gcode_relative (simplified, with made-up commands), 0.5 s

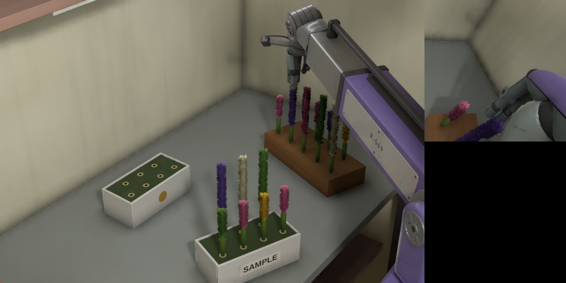R 621 -450 231, 0 0 -100, 50 -86 0, 25, tips 15 27 122, 24 68 123, 6 67 123, -9 32 78, -18 32 71. Camera -139 899 986, 52 -68 -52, -80 -59 -2

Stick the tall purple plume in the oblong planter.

G91 G1 X0.0 Y-0.2 Z-6.8 A0.0 B0.0 C0.0 S14.7
M100 (thumb) 0.4 5.1 0.0
M100 (index) 0.0 -5.8 -0.4
M100 (middle) 0.0 -5.8 0.0
